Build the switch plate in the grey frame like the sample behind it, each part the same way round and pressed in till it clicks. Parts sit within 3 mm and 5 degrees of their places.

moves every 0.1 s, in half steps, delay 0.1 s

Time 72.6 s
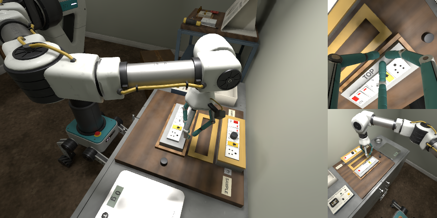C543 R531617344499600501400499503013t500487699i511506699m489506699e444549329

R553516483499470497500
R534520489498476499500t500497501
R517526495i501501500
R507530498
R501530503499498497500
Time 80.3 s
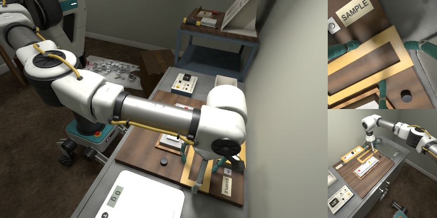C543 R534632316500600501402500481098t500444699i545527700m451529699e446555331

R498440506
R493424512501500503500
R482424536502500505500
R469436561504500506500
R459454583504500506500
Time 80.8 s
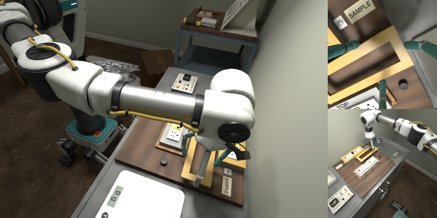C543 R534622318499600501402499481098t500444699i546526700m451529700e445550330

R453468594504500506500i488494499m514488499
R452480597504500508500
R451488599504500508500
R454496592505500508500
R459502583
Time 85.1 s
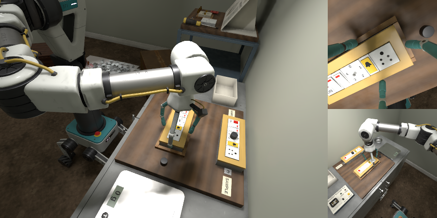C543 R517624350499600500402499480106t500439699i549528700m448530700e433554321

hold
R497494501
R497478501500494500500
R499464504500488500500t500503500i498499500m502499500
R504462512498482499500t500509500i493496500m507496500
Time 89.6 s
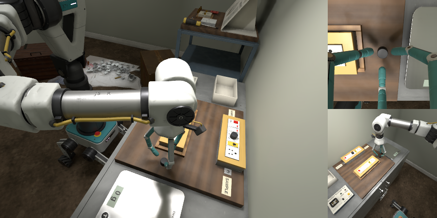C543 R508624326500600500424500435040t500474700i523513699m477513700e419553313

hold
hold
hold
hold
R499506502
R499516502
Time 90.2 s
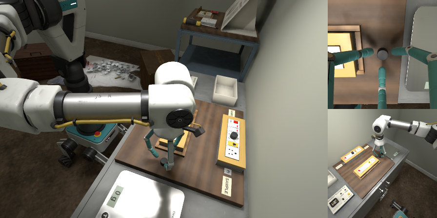C543 R507626326500600500424500434040t500474700i523513699m477513700e419553313

R499524502
R499524502
R499518502
R499512502
hold
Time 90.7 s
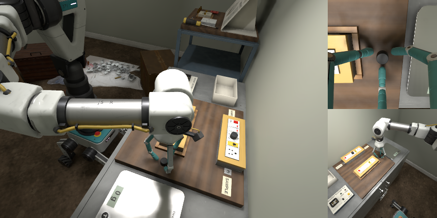C543 R508631326500600500424500435040t500474700i523513699m477513700e419555313

hold
hold
Rt500507500i495498500m505497500
Rt500512500i490495500m510495500
Rt500507500i490494500m510495500
Rt500505498i494496498m506497498
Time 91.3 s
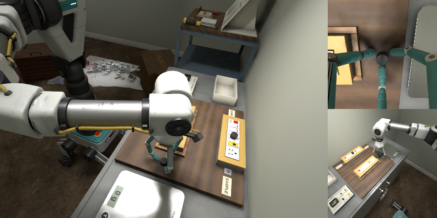C543 R508631326500600500424500434027t500481700i518511699m482510700e419556313

Rt500508497i492495497m508495497
Ri492496497
hold
Rt500506498m508495497
hold
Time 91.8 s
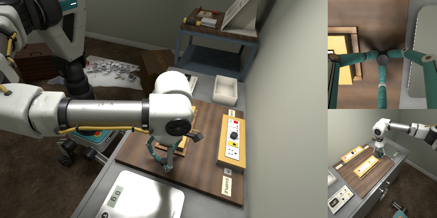C543 R508631326500600500424500434020t500485699i515509699m485508699e419556313

hold
R499480504
R499462504
R501434509
R504420518
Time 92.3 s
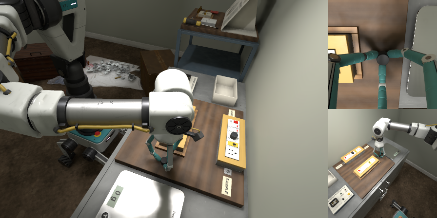C543 R508629326500600500424500434020t500485699i515509699m485508699e419555313

R517420547
R529436579501500503500
R537454601
R542470613e565486537
R542480618
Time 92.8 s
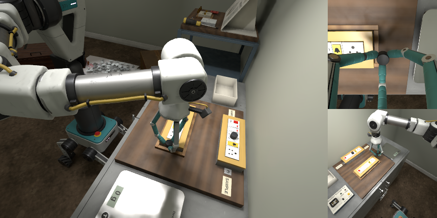C543 R511616336500600500424500434020t500485699i515509699m485508699e425550316

R542488618
R538498610
R534504598
R526508575
R518510556
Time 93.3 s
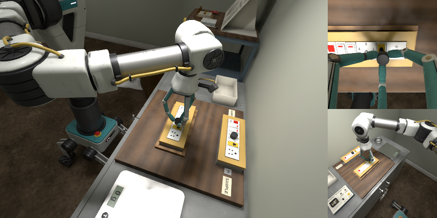C543 R520614359499600500424499434020t500485699i515509699m485508699e438548325

R509514533t500505499i492495497
R504516518
R500516506
R499512504
R497508501
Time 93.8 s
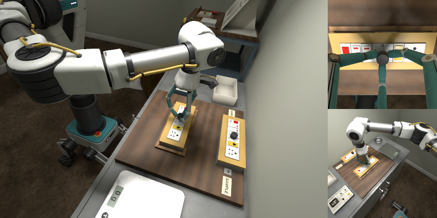C543 R522617366499600500424500434020t500484699i514508699m485508699e442550328

hold
hold
hold
R503498503497500508500
R505500504496500516500
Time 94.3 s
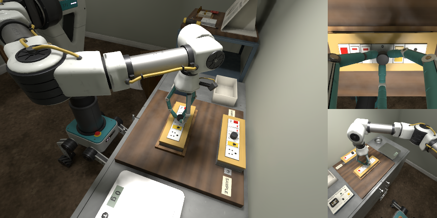C543 R522618366499600500424500434020t500484699i514508699m485508699e442551328

R505502504
R502506505497500509500
R499506502
R497508501
hold
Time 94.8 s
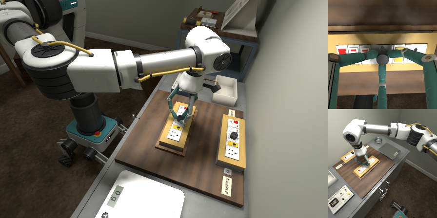C543 R523620366492600498425493435020t500484699i514508699m485508699e446551332

R499504502
hold
hold
hold
hold
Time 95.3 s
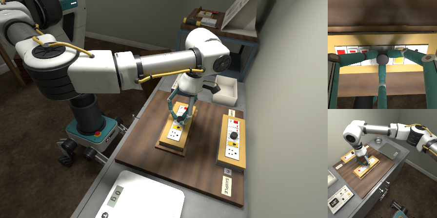C543 R523621366492600498425493435020t500484699i514508699m485508699e446551332

hold
Rt500503499i496498499m504498499
Rt500499500i500500501m501500500
Ri501500500m499500500
Rt500498500i501501500m499501500
Rt500498500i502501499m498501500
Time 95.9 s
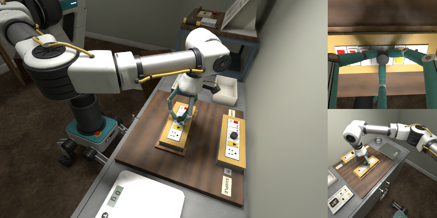C543 R523621366492600498425493435023t500483699i516509699m484509699e446551332

Rt500497500i502501500m498501500
Rt500496500i503501500m497502500
Ri502501500
Rt500498500i502501500
hold
R497488503502500494500
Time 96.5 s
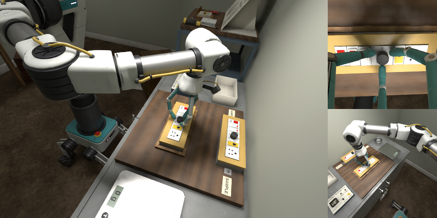C543 R523621366492600498425493435032t500478699i519511699m480511700e446551332

R495470502503500486500
R493462502502500484500t500505500i496498500m505497500
R495466502t500511500i491495500m510495500
R497480503500500494500t500511500i490494500m511494500
R499492502t500502499i498499499m503498499
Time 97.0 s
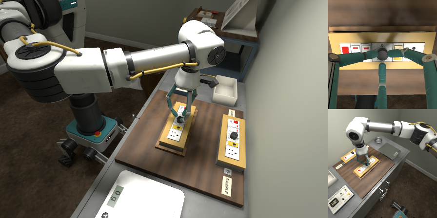C543 R522616366500600499424499435017t500486699i513508699m487507700e443550328

Rt500506498i493496497m508495497
Rt500503500i497498500m502499500
R499500502t500502500i497498500m504498499
R499502502t500504499i495497499m506497498
R499506502t500499501i501501501m499501501
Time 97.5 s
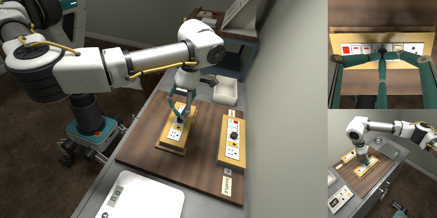C543 R523616366500600500424500435003t500491698i507504698m495503698e442549328

R499508504t500502500i497499500m502499500
R499510504t500499501i501501501m497502501
R499514504m498501501
R499518502m498501501
R499524502
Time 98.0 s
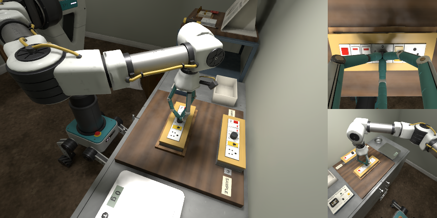C543 R523618366500600500424500435003t500492699i507504699m494504699e442550328

R499528502
R500532500t500498501i502500501m498500501
R498532499t500499501i501500501m499500501
R498532499t500503499i496497499m504497499
Rt500505499i493495498m507495498
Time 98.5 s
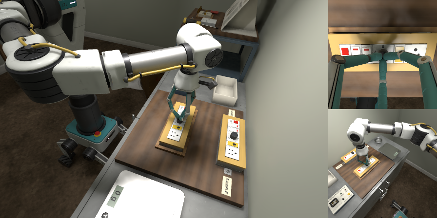C543 R523618366501600500424501435003t500493698i507505698m494505698e442551328

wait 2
Ri495496499
R496524499t500502500i496497499m504497499
R496500499t500481506i515507506m485507506
R496474499t500448508i551528509m449528509
R496462499t500426506i568539504m432539504
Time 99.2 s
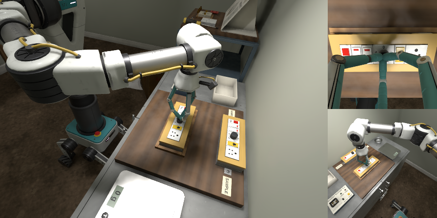C543 R523618366501600500424501435000t500494698i506503698m495504698e442551328

R497456503t500433495i562536495m437537495
R494436504m468518493
R493424506
R492412505
R488410509
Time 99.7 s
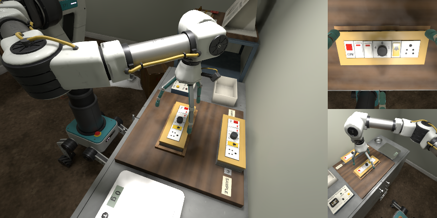C543 R522609366500600500424500435175t500404700i583548699m417548700e442546328

R481416510
R477426511
R474444512
R474462512
R481480510
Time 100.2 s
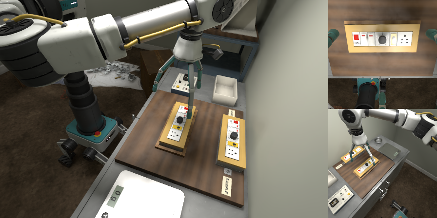C543 R519592367500600500424500435175t500404699i584548699m417548700e441539328

hold
hold
hold
hold
hold
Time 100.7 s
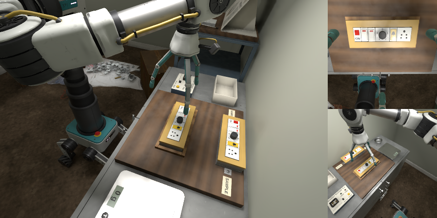C543 R517590368500600500424500435175t500404699i584548699m417548700e440538327

hold
hold
hold
hold
hold
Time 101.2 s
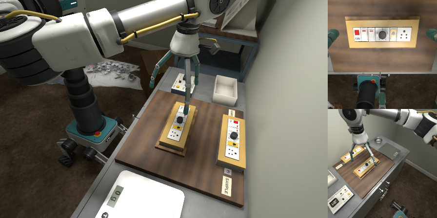C543 R517590368500600500424500435175t500404699i584548699m417548700e440538327

done
